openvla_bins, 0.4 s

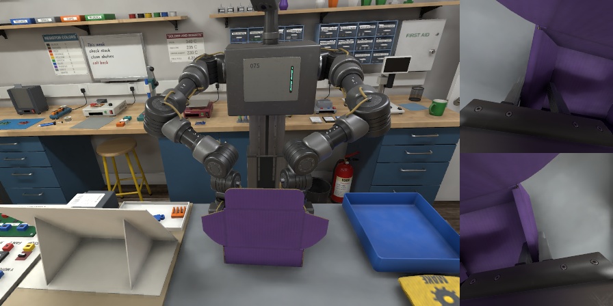R -6 281 855, 3 94 34, -99 -1 11, 9. L 200 271 832, 4 94 34, -99 0 10, 45. Base. Camera 673, -5 -88 -47

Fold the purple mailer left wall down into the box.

128 128 128 128 128 128 15 134 129 128 128 128 128 12 128 128 128
